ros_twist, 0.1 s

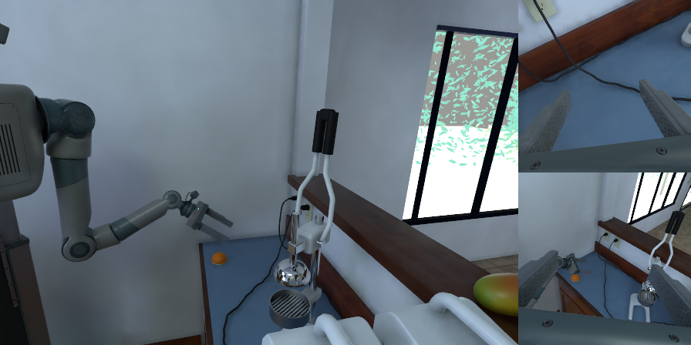R 430 -35 827, 7 93 -36, 100 -8 -2, 128. L 395 619 204, 73 45 -52, 45 -88 -14, 95. Camera 1026 -216 751, -49 83 -27, 86 51 3

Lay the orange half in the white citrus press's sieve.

right_twist: {linear: {x: 0.000, y: 0.000, z: 0.000}, angular: {x: 0.00, y: 0.00, z: 0.00}}
right_gripper: {position: 0.128}
left_twist: {linear: {x: -0.187, y: 0.036, z: -0.136}, angular: {x: -0.13, y: -0.09, z: 0.06}}
left_gripper: {position: 0.098}
